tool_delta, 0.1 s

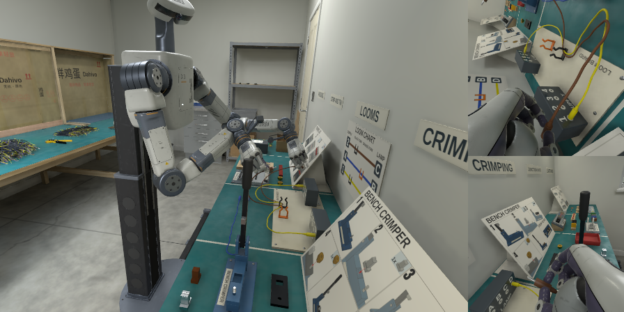R 135 316 811, 65 72 -24, -18 -15 -97, 0, tips 18 35 106, 19 55 108, 7 45 63, -11 44 56, -22 42 51. L 338 404 1103, 54 84 -5, 24 -10 97, 1, tips 20 -34 107, 18 -57 108, 7 -45 62, -10 -43 56, -22 -42 51. Base. Camera 1333, 1 31 95, 100 -4 0

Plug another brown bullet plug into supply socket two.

R463514533496490495500t502511495i503488492m500500499r500500500l501500501 L515482503494500500499t501491496i502507496m500500500r500500501l500500500 B500500500
